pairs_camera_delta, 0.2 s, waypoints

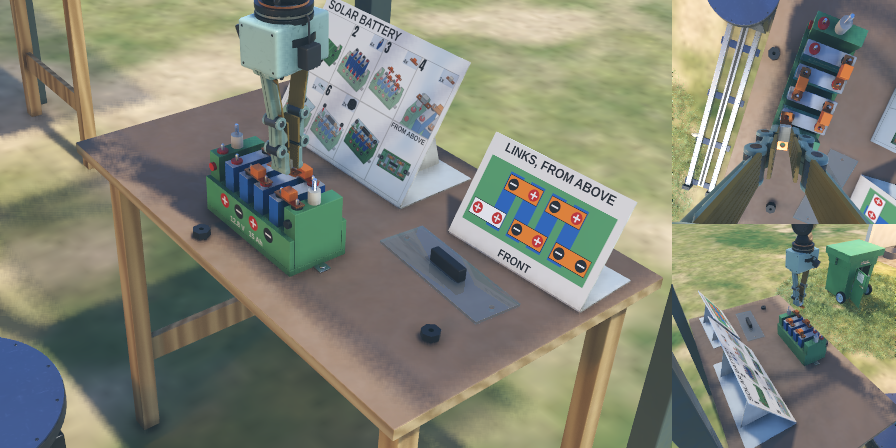R -80 -111 1579, -1 85 53, 65 -40 65, 16. Base. Camera 1787, 3 -83 -55

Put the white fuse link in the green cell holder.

position x=-33 y=-23 z=+37 rotation rx=+0.6 ry=+2.4 rz=+2.9 grip=-16 | base forward=+0 left=+0 turn_left=+0.0
